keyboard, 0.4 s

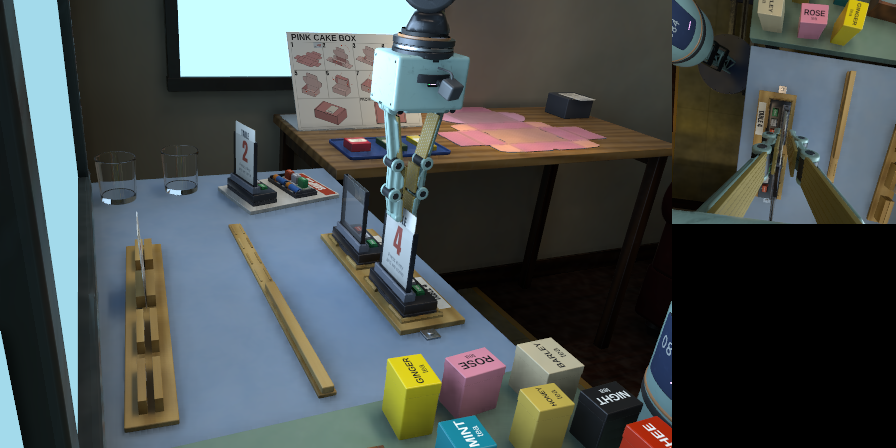R 132 352 879, 0 100 0, -93 0 -38, 13. Base. Camera 1402, 3 41 91, 100 -7 0

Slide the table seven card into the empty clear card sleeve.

> r3 x1
